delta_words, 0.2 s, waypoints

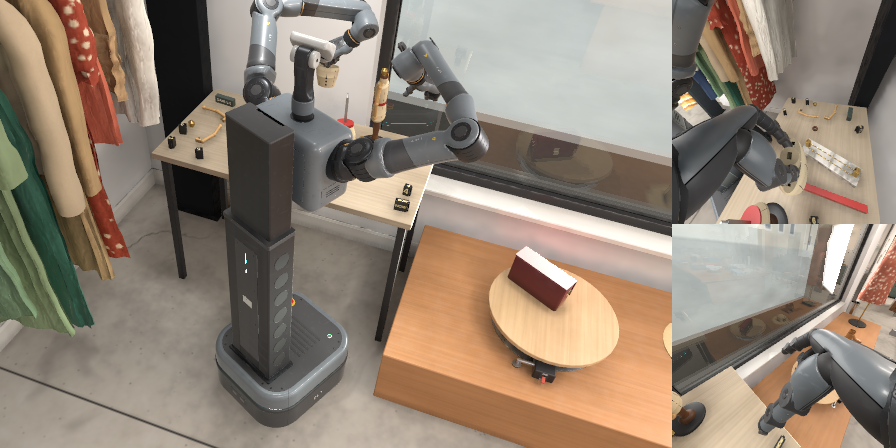R 359 955 1664, -5 87 50, 99 -1 11, 67, tips 17 -10 123, 29 103 124, 6 44 75, -13 40 67. L 50 1023 1957, -10 90 42, 92 -7 37, 15, tips 18 -22 123, 25 -61 125, 6 -45 63, -14 -43 56. Base. Camera 1428, 5 68 73, 100 -8 0

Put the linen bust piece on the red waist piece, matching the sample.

R up 1 tipaway 0 close 1t500500500i500500500m500501500r500500500 L right 29 up 25 near 39 ccw 2 close 15t503483496i499516495m500500500r500500500 B500500500
